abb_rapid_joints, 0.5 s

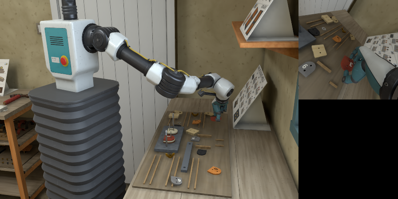R joints -4 62 82 89 -54 -47, 393 -533 895, 0 0 -100, 87 49 0, 29, tips 16 17 107, 16 76 108, 6 46 63, -10 42 56, -22 42 51. Torso joints 440. Base. Camera -931 -1030 1486, 78 53 -32, 55 -83 -4
MoveAbsJ [-4.5,62.2,82.1,88.9,-53.5,-47.1], vmax, fine, tool0;
g_MoveTo 28.7;
Set_thumb [16.1,17.2,107.2];
Set_index [16.1,76.4,107.7];
Set_middle [6.1,45.5,62.9];
Set_ring [-10.4,41.9,56.1];
Set_little [-21.9,42.1,50.8];
Set_torso [439.9];
Set_base [0.0,0.0,0.0];

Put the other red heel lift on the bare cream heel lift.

MoveAbsJ [-10.3,65.6,95.7,100.7,-70.7,-76.9], vmax, fine, tool0;
g_MoveTo 13.7;
Set_thumb [16.4,22.5,105.8];
Set_index [17.2,71.3,106.8];
Set_middle [6.1,44.7,63.5];
Set_ring [-10.6,42.2,56.0];
Set_little [-21.0,41.2,51.2];
